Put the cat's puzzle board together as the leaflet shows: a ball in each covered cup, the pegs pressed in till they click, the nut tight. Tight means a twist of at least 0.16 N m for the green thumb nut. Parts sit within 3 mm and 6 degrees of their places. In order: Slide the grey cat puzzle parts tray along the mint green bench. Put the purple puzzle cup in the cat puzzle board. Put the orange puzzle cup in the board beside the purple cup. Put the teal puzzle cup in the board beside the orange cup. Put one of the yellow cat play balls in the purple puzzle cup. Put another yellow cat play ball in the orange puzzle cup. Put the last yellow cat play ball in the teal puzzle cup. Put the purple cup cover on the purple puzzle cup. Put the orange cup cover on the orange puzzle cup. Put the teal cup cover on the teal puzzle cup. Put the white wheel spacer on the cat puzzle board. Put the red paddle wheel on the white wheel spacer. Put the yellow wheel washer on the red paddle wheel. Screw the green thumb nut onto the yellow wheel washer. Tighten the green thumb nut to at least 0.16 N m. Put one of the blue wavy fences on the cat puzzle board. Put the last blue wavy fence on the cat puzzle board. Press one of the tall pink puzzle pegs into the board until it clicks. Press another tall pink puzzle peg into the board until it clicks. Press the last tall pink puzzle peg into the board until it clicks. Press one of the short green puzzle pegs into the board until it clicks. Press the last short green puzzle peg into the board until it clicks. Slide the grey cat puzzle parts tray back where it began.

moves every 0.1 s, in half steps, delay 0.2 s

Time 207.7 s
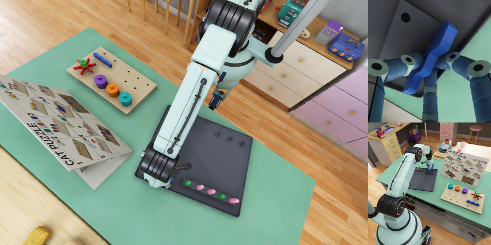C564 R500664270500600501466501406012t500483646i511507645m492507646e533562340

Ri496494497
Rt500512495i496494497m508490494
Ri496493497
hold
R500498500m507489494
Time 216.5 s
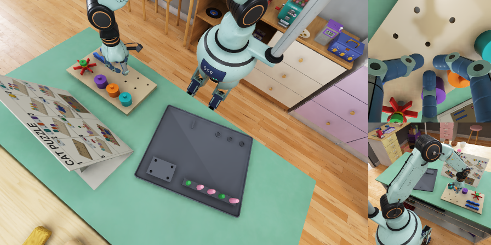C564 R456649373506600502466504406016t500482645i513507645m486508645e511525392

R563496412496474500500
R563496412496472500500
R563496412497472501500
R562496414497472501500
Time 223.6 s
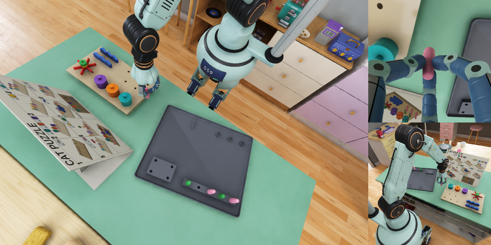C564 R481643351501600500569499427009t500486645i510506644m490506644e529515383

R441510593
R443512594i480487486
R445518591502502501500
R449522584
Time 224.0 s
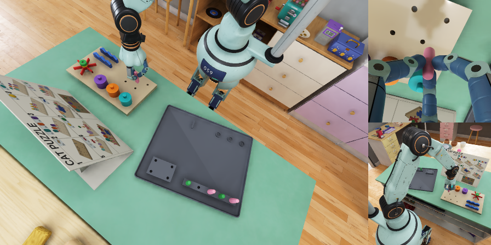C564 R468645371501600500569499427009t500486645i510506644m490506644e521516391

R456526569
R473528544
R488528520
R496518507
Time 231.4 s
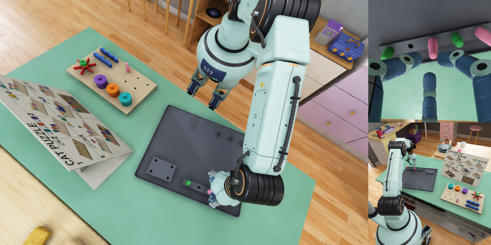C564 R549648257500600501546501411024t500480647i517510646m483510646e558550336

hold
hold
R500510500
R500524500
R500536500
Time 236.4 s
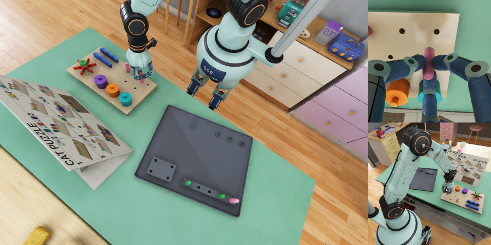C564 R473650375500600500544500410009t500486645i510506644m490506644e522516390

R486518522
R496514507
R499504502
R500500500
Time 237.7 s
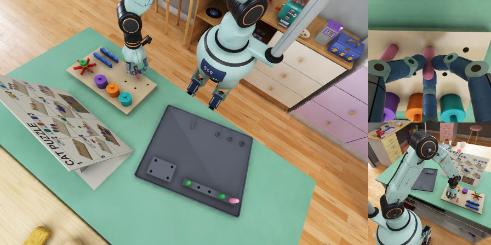C564 R468656383499600502543502410009t500486645i510506644m490506644e515520393

R500514500
R500514500
R500516500t500517491i482488487m519488487
R503518499
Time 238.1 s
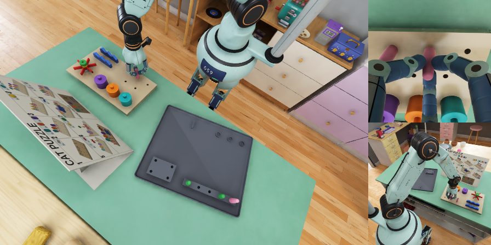C564 R468657383499600502543502410009t500486645i510506643m490506644e514521393

R503520499
R500514500
Ri480489486m520489486
hold
hold
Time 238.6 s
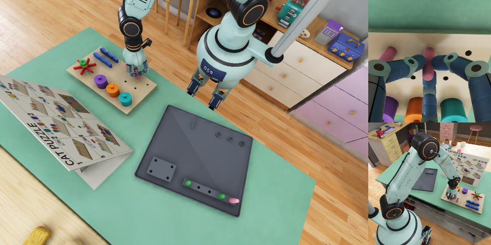C564 R468659383499600502543502410009t500486645i510505643m490506644e513522393

R500506500
R500500500t500513493i485491490m515491490
R501500498t500504498i495497497m505497497
Rt500499500i501500500m499500500
R500500500t500497500i502501500m498501500
Rt500496500i503502500m497502500
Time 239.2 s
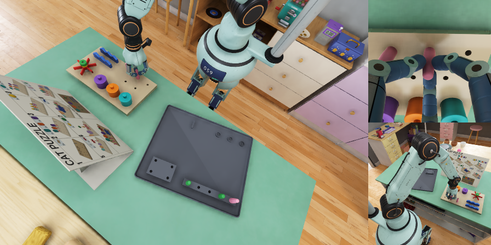C564 R468658383499600502543502410009t500486645i510506644m490506644e514521393

hold
hold
Rt500498500i504502501m497502501
Rt500497501i505503502m496502502
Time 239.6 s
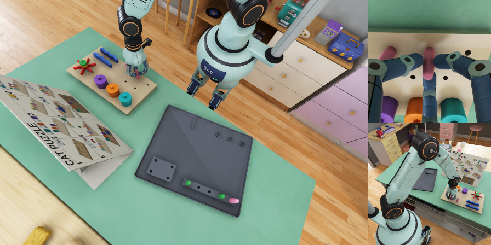C564 R468658383499600502543502410017t500481645i513508644m486508644e514521393

Rt500497501i505503502m495503502
hold
Rt500498501
Ri501501501m498501501
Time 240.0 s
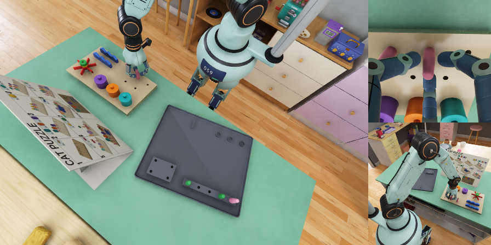C564 R468658383499600502543502410025t500479646i518510645m483510645e514521393

R500498500i501501501
R500488500
R500476500
R501460498
R507450493t500501500i499499500m501500500
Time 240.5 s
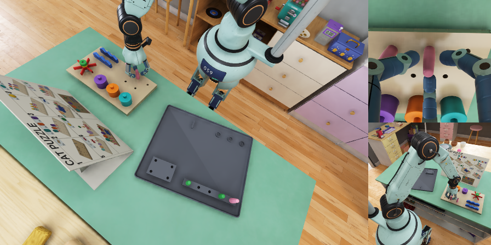C564 R468657383499600502543502410030t500477647i520511647m480512647e514521393

R520458475t500506498i492496497m507496497
R535474454t500503500i498499500m502498500
R548484433500502500500t500507497i491495496m509494496
R558486420t500498501i501501501m498501501
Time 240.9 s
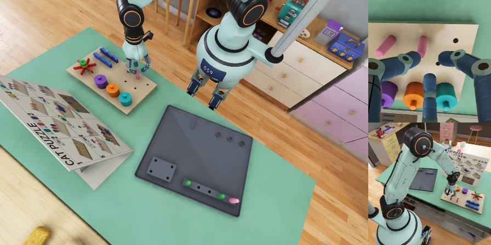C564 R471648379499600502543502410023t500480646i516510646m483510646e521515394

R563490416498502499500t500498501i502501501m498501501
R563492416t500497502
R563494416
R563494416499502497500
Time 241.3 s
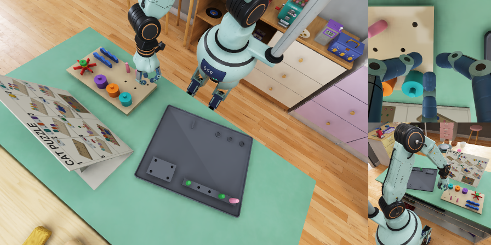C564 R484645362498600502542503409022t500480646i516509646m484509646e529512388

R564496415
R562496414498502499500
R561498415497504498500
R564498415
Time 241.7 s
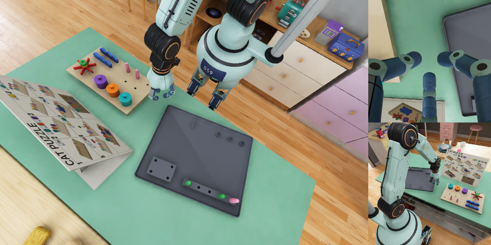C564 R498644344499600503541503409024t500480647i517510646m483510646e536512381

R563498416498502499500
R564498415498502499500
R561500415498504499500
R562500414
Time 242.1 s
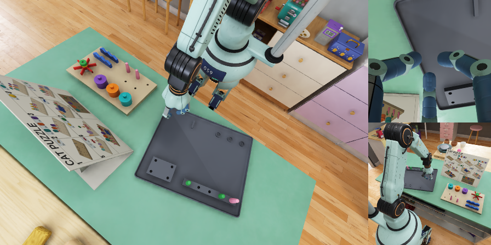C564 R510643328499600502539502408024t500480647i517510646m483510646e542513374

R564500415498502499500
R563500416497502498500
R564500415497504498500
R563500416
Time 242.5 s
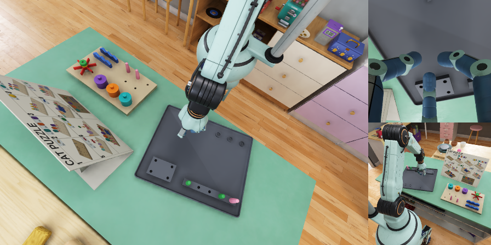C564 R524643309499600502537502407024t500480647i517510646m483510646e547517365

R563502416498502499500
R562502414498502499500
R562502414498502499500
R563502416498502499500
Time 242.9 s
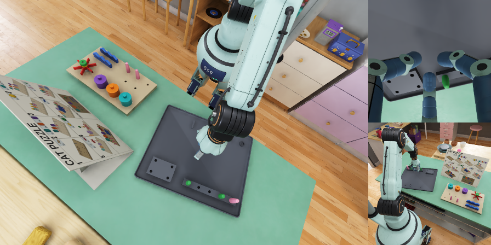C564 R538643291499600501535501406024t500480647i517510646m483510646e553524356

R563504416498502499500
R561506415498502499500
R561506415498502499500
R562508418498502499500
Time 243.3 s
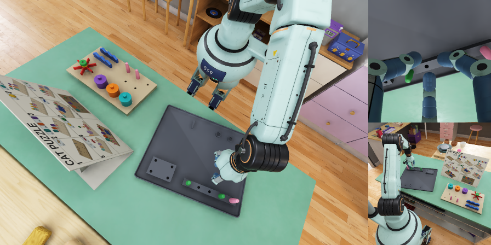C564 R554644270500600501533501406024t500480647i517510646m483510646e559534345

R558510423
R549512431498502499500
R531516453
R517518475
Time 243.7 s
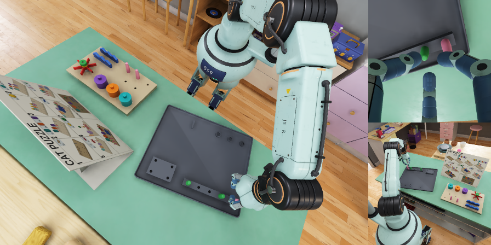C564 R567646253500600501532501405024t500480647i517510646m483510646e566550335

R507510493
R501504498
hold
hold
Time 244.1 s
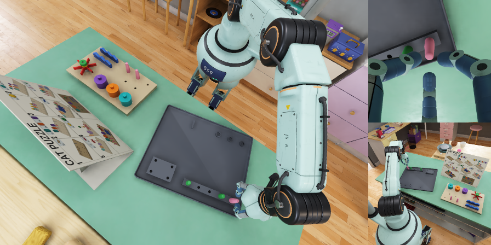C564 R571649248500600501531501405024t500480647i517510646m483510646e569560331

R500510500
R500522500
R500536500
R500544500t500501500
R500538500t500506497i494496497m506497497
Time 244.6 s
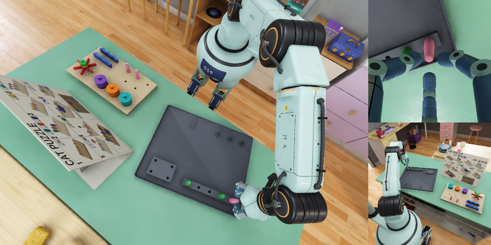C564 R571651248500600501531500405024t500480647i517510646m483510646e569561331

R500524500t500502500i498499500m502499500
R500512500t500506497i492495496m508496496
Rt500511495i486492492m514492492
Rt500502499i498499499m502499499
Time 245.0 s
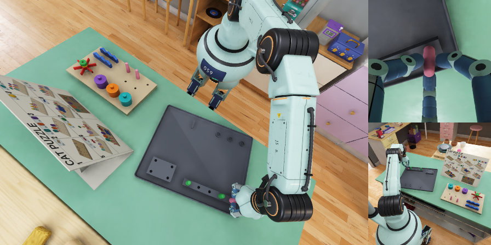C564 R571659248500600501531501405017t500484645i514508645m486508645e569565330

Rt500507497i491495495m509495496
Rt500514493i482490489m518490489
Rt500517491i479488486m521488486
hold
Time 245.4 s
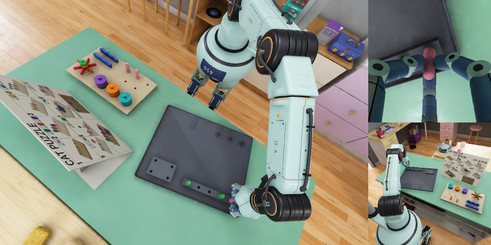C564 R571659248500600501531500405011t500486645i511507644m488507644e569565330

Rm519489487
hold
hold
R500490500
R500480500
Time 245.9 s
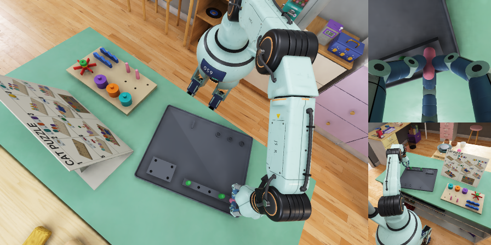C564 R571659248500600501531500405009t500487644i510506644m489506644e569565330

R500466500
R499456502
R493450512
R482454526
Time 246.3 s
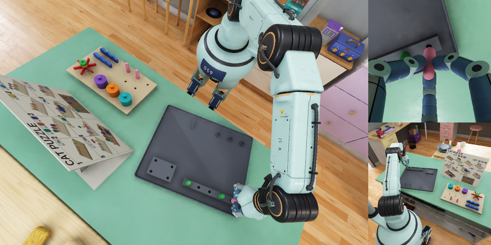C564 R571654248500600500531500405009t500487644i510506644m489506644e569562330

R465462549
R452472571
R442480584502500501500
R439484589
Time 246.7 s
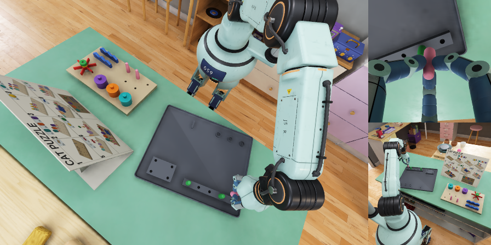C564 R565645256500600500531500405009t500487644i510506644m489506644e567550335

R439488589
R438490591
R438494591
R437496588
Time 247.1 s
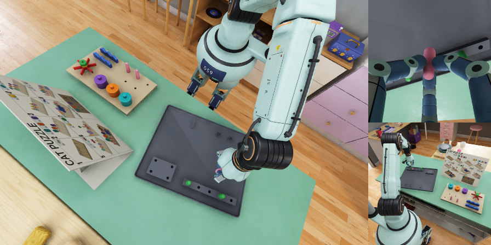C564 R552641275500600500531500405009t500487644i510506644m489506644e560532347

R437496588i481488487
R437496588502502501500
R439498589
R438500591
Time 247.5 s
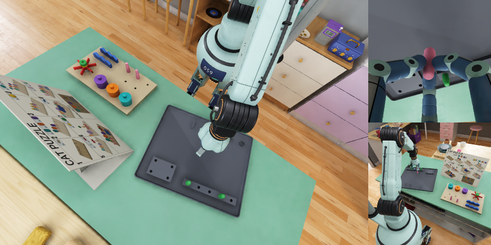C564 R538640295500600500531500405009t500487645i510506644m489506644e553521358

R438500591
R436502590
R436502590
R439502589502502501500
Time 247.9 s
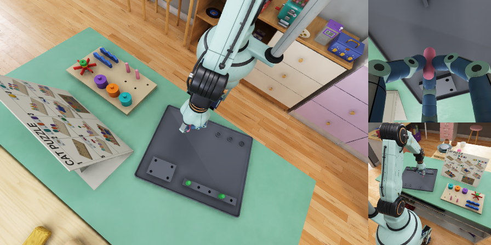C564 R525640312500600500530500405009t500487645i510506644m489506644e548514369

R438504591
R436506590
R437508588
R439510589
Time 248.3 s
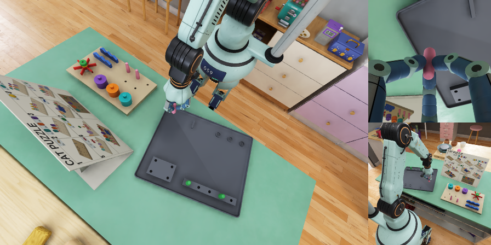C564 R510641334500600500530500404009t500487645i510506644m489506644e543511378

R439512589
R436512590
R437516588502502501500
R441522586
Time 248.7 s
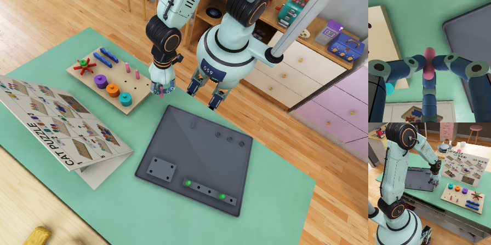C564 R496643353501600500530500404009t500487645i510506644m489506644e537510385

R445528579
R453532565
R471534541503500502500
R487530518t500517490i482487487
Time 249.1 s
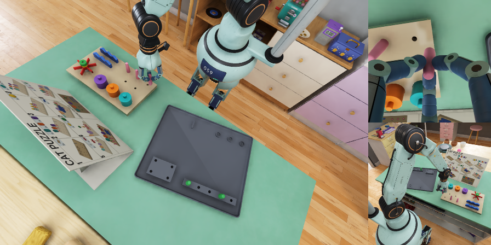C564 R483648371501600500529499404009t500487645i510506644m489506644e528512390

R497518505
hold
hold
hold
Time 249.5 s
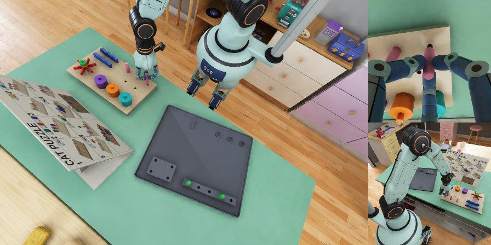C564 R480653375500600501529501404009t500487644i510506644m489506644e523516390

R499502497
R499506497502500501500
R501510498504500500500
R500510500
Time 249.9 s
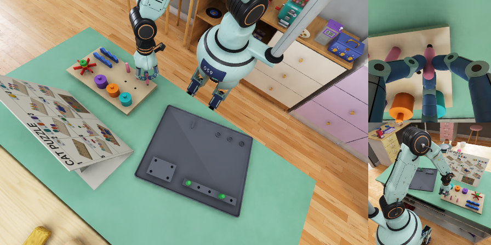C564 R480654375500600501529501404009t500487644i510506644m489506644e522516390

R500510500500500500500
R500510500
R500510500
R500512500
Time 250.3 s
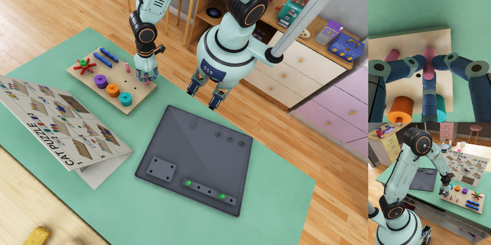C564 R480656375500600503529503404009t500487644i510506644m489506644e521517389

R500514500
R500514500
R500516500
R500518500
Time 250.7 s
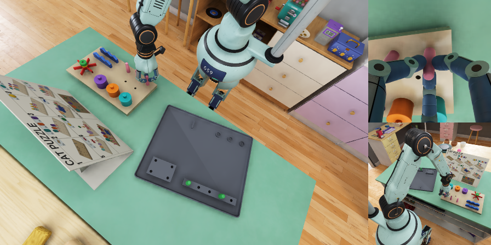C564 R480657375499600503529503404009t500487644i510506644m489506643e520518388

R498516499
R500512500
hold
hold
R500506500
